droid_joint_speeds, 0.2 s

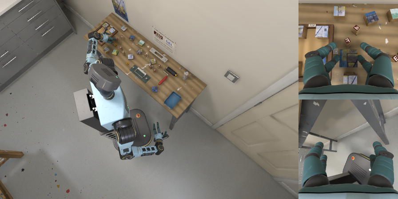R joints -20 12 5 72 85 -62 27, 299 -174 692, 33 77 -54, 36 -63 -69, 112, tips 19 -66 131, 19 66 131, -19 66 131, -19 -66 131. L joints -37 23 77 84 68 -66 44, 141 726 908, 56 30 -78, 47 -88 0, 54, tips 19 35 131, 19 -35 131, -19 -28 131, -19 31 132. Torso joints 785. Base. Camera 200 -433 2324, 6 32 -95, 95 -32 -5

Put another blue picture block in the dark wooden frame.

[0.00, 0.00, 0.00, 0.00, 0.00, 0.00, -0.01, 0.00, 0.000, 0.000, 0.000, 0.000, 0.000, 0.000, 0.000, 0.000, 0.000, 0.000, 0.000, 0.000, 0.00, -0.01, 0.00, 0.01, 0.00, 0.00, 0.00, 0.51, 0.000, 0.000, 0.000, 0.000, 0.000, 0.000, 0.000, 0.000, 0.000, 0.000, 0.000, 0.000, 0.000, -0.127, 0.217, 0.00]
